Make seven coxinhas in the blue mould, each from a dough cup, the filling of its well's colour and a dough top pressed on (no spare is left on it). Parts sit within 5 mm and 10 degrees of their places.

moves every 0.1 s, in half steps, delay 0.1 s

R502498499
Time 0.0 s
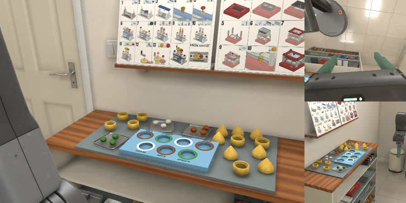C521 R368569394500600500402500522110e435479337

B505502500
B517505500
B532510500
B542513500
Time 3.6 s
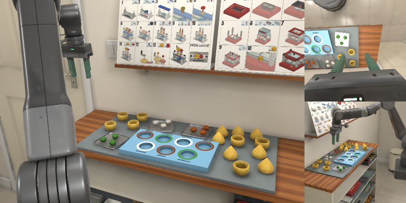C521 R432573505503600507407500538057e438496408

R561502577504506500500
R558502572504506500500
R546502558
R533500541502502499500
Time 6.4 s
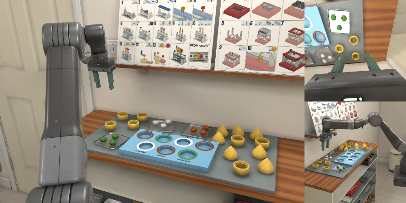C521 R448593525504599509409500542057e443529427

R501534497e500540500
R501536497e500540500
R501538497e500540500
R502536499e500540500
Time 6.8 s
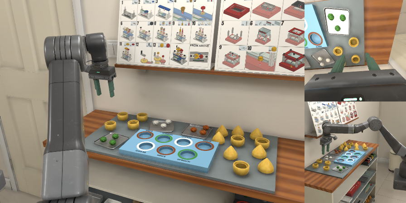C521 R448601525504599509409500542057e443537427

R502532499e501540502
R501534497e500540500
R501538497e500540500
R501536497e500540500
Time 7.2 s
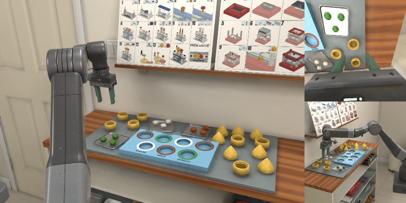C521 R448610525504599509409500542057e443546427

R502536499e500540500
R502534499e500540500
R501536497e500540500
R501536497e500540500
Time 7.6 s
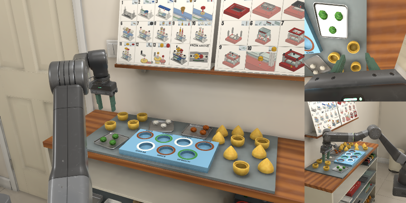C521 R448618525504599509409500542057e443554427

R501534497e500540500
R502528499e500540500
R502520499e500534500
Re500520500
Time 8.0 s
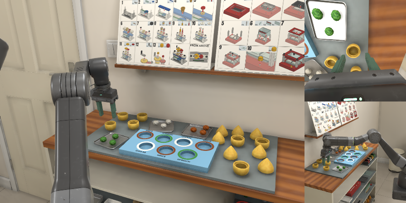C521 R448626525504599509409500542057e443563427

hold
hold
hold
hold
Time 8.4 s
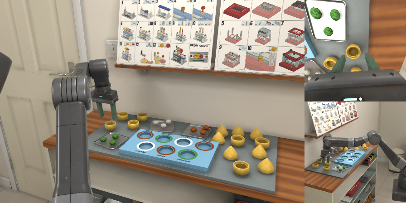C521 R448627525504599509409500542057e443565427

R507518496
R513536494500500500497
R511544498
R507538500
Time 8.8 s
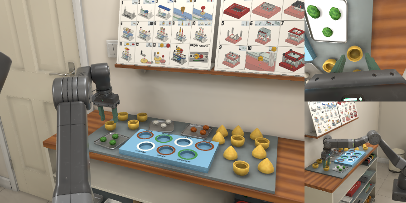C521 R450633525504599509409500542057e444565427

R504524500500498500500
R502506499502498499497
hold
R501498497500500500497
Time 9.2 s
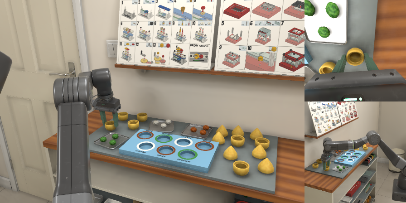C521 R450637525505599510409500541052e444565428

hold
hold
R501498497501500502497
hold
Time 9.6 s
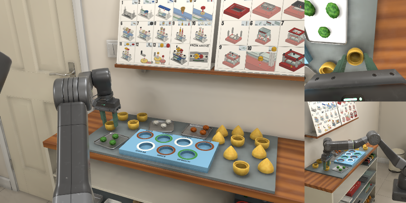C521 R450637525505599510409500541049e444565428

R501498497500500500500
R502498499500500500497
hold
hold
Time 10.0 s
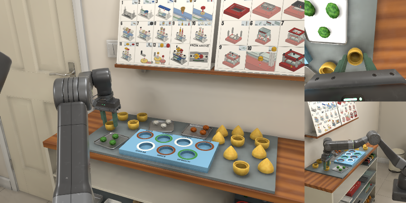C521 R450637525504599510409500541046e444565428

R501500497500500500497
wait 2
R508480490
R518460477
R537456453
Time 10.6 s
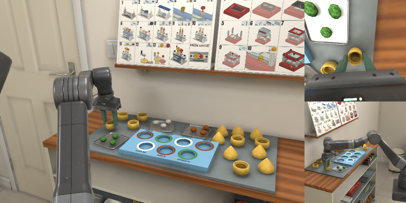C521 R451634524504599510409500541044e444565427

R554468432
R566480420
R571488417
R571492414
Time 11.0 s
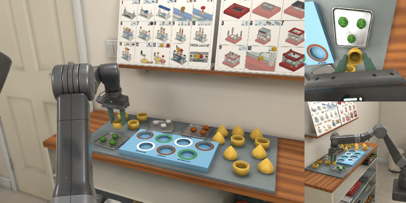C521 R463629509504599510409499541044e450553415

R571492414
R570494416499502498500
R568494417
R566494418
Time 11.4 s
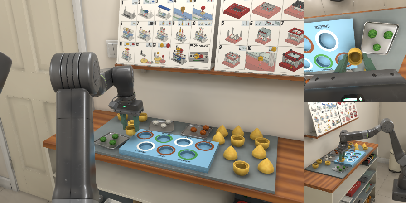C521 R478628491504599510409500542044e456543400

R562498423
R549506438
R533510458
R517508478
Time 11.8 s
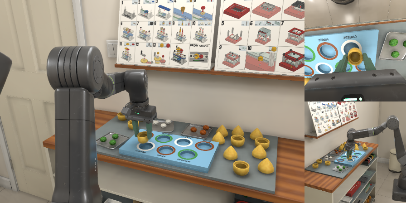C521 R490628476504599510409500542044e460538389

hold
hold
hold
hold
R499510498
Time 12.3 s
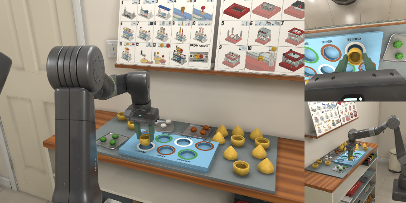C521 R492629475505599509409500542044e461537387

R499522498
R501524497
R502518499500498500514
R499510498
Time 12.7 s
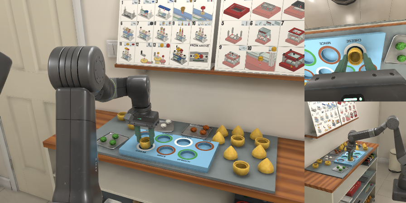C521 R492633475505599509409500542044e461538389

R499502498
hold
hold
hold
R498476501503500501500
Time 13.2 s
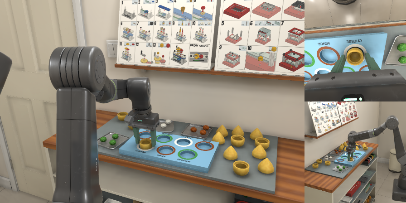C521 R492634475504599509409500541058e461538390

R495454508506500498500
R487438525510500496500
R476438548511500495500
R465460572511500495500
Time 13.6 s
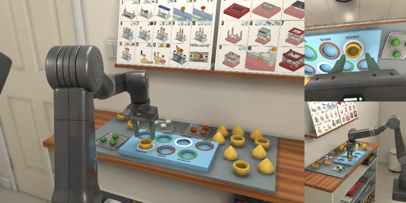C521 R491626477506599513409500541058e460537387

R460486587511500495500
R457502593511500495500
R457506593513502494500
R457508593513502494500
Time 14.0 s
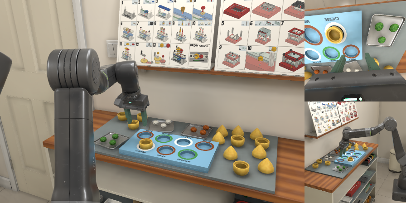C521 R482621495509597521409500541058e457541396

R457508593513500494500
R456506592514498496500
R458506591514500496500
R457506593513500494500
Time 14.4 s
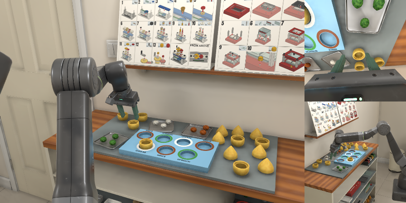C521 R473623516514595530409500542058e452549409

R457508593513500494500
R460510590512500497500
R464512582512500497500
R477516564511500495500
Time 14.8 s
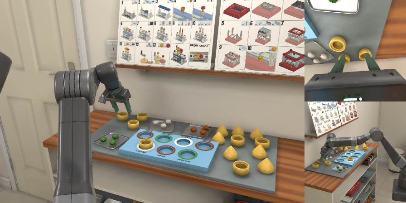C521 R464625537517591538409500542058e447561424

R487516544510500496500
R495508522
hold
hold
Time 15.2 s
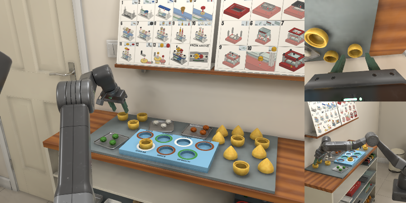C521 R460629547519588542409500542058e444569431

hold
R505514504
R508530509500500500497
R510538512
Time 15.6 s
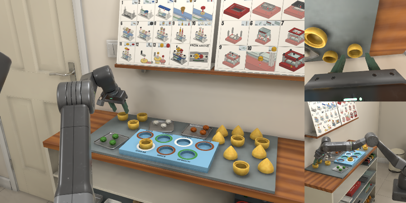C521 R461631549519588543409499542058e445569431

R509530511499498498500
R506518506
hold
R501496497501500502497
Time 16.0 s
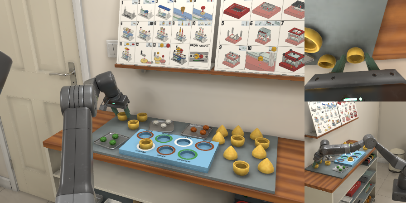C521 R462637551520588542409500541055e445573435

hold
R501498497500500500497
hold
hold
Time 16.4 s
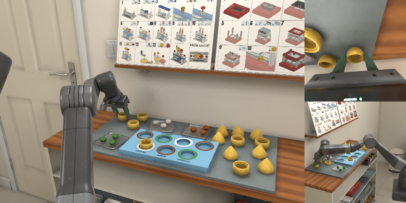C521 R462636551519589542409500541050e445573434

R502498499500500500497
hold
hold
R501498497500500500497
hold
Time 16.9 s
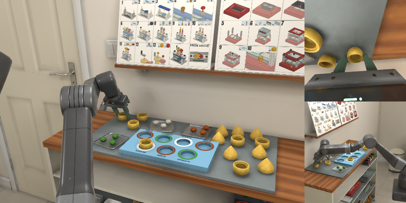C521 R462636551519589542409500541047e445573435

hold
R497478488
R494458473500500500497
R501440450503500501496
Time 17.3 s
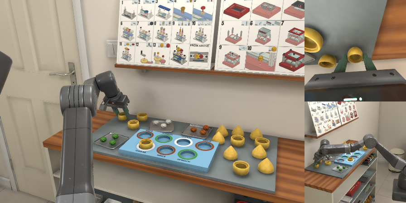C521 R462636551519589542409500541045e445572434

R514440429500500500508
R532456416500500500500
R547482411500500500508
R558498409
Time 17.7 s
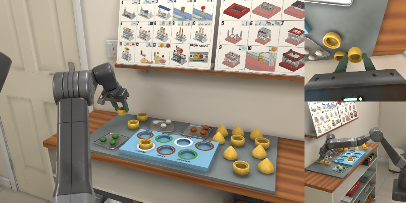C521 R464624536519588543409500541043e447558420

R561502409
R561506409
R561506409500502500500
R558508413
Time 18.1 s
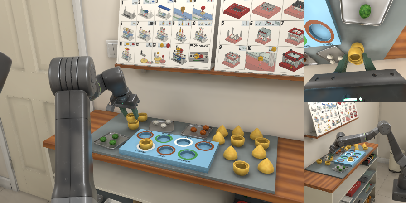C521 R476624519519588543409500541043e453545404

R556510420
R543514437
R527516457
R512512478
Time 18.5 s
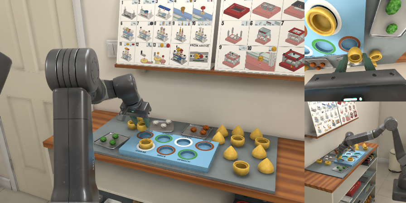C521 R489627500519588543409499541042e457539392

R505502492
hold
hold
R499510498
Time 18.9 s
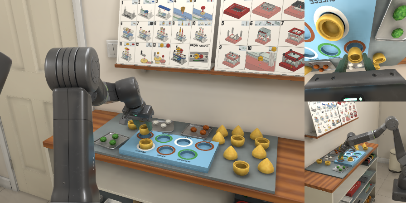C521 R490629497520588543409500542042e458539391

R500520500
R500522500
R501516497500500500516
R501508497
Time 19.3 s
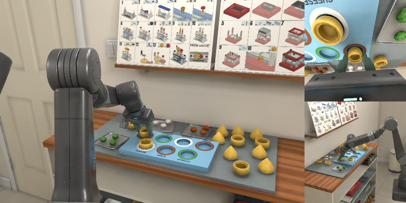C521 R491633498520588543409500542042e458539393

R499502498
hold
hold
hold
R495478492497500502500
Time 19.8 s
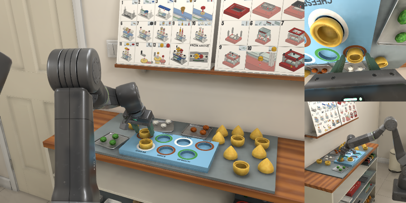C521 R490634497520588543409500542058e458540393

R488458489492500505500
R474444507487500506500
R462448534485500507500
R458472565484498508500
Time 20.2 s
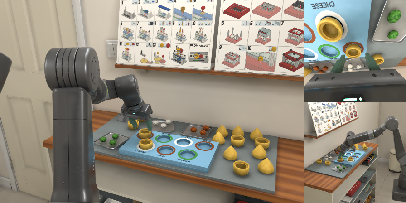C521 R488626497517591538409500542058e457539392

R461496584483498506500
R465514591483500506500
R470518583484500508500
R478520562488500508500
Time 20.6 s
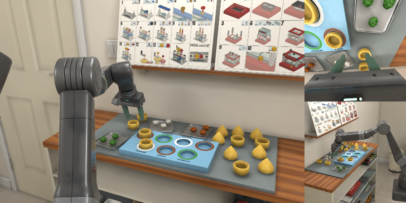C521 R479624514512596525409500541058e455549410

R485518540493500504500
R493510519497500502500
hold
R502498499
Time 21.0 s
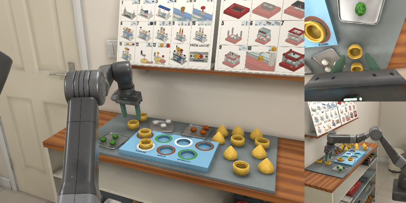C521 R475628524508598519409500541058e455560423

hold
hold
hold
R503514501
R504532502500500500497
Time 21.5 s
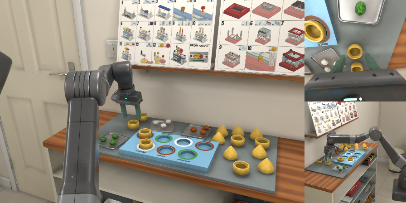C521 R476628525508598519409500541058e455560423

R505538504
R505532504
R503520501502500499497
R500506500
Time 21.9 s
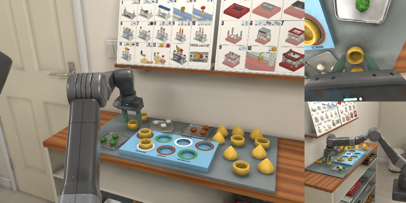C521 R477636526508598518409500541052e455562425

hold
R499498498501500502497
R501498497
R501498497500500500500
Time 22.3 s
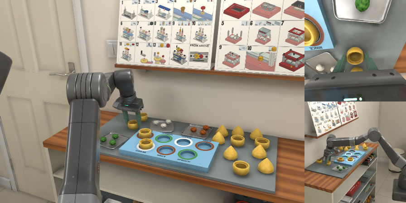C521 R476637526508598519409499541050e455562425

R501498497500500500497
hold
hold
R500498500500500500497
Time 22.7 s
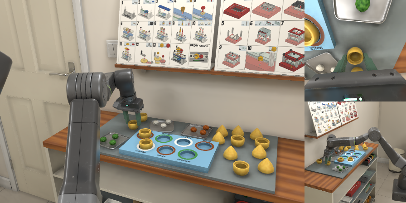C521 R476637526508598519409499541048e455562425

hold
hold
R500478493
R500456486500500500497
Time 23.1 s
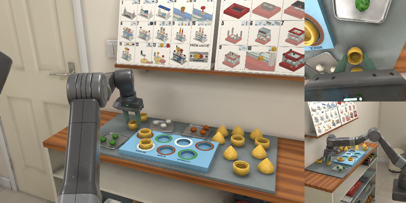C521 R476636526508598519409500541046e455562425

R510438470500500500496
R523434457500500500508
R542448443
R558470435499500498508
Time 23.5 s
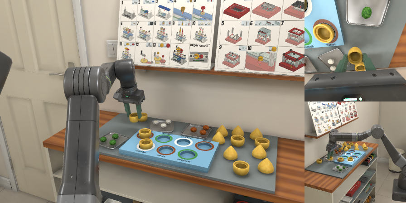C521 R480624519508598519409499541043e456556419

R568488431
R571496429
R570502427
R568504428500502500508
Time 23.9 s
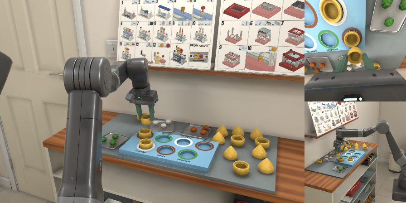C521 R494622504509598519409500541044e461548407

R565510435
R560518441
R540528458
R521530477
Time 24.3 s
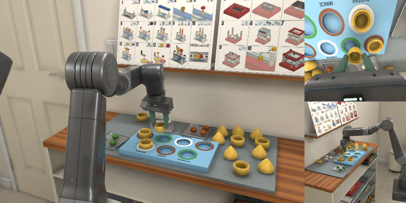C521 R507624491509598519409500542042e466543398

R508518490
hold
R499498498
hold
hold
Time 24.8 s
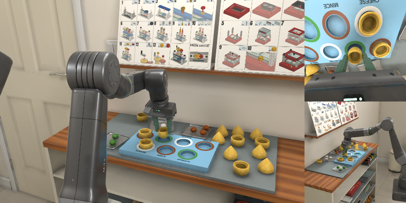C521 R510629488509598519409500542043e467543398

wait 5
R499510498
R500522500500498500500
R500524500
R499520498500500500515
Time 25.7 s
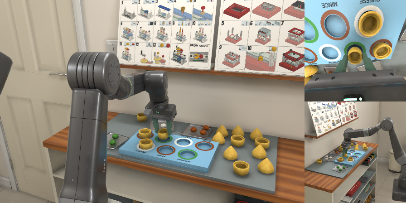C521 R510631489509598519409500541043e468543398

R499510498
R499502498
hold
hold
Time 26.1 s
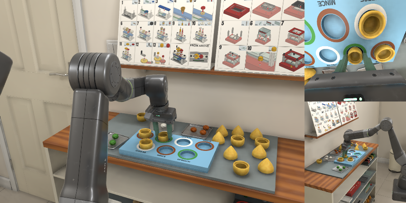C521 R510634489509598519409500541053e468544399

hold
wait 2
R498474501503500498500
R495450508506500498500
R483438530510500496500
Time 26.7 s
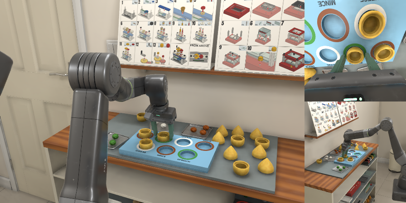C521 R509632489509598520409500541058e467543398

R471442554513500494500
R458466576515500493500
R454492588515500493500
R450508593515500493500
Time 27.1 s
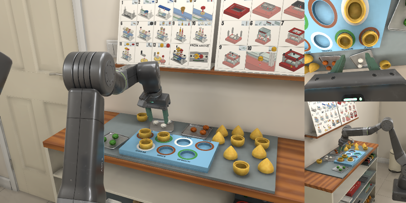C521 R504621500513595528409500541058e464543400

R450510593516500495500
R450512593516500495500
R452512592515500493500
R454514591515500493500
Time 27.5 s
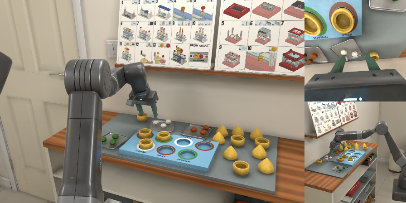C521 R493623521517591538409500542058e460550412

R458516586516500495500
R472518568512498497500
R484518546510498496500
R494510520
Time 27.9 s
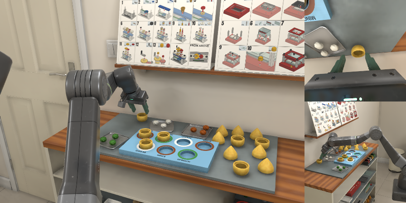C521 R484627540521586546409500541058e456560423

R496502505
hold
hold
hold
hold
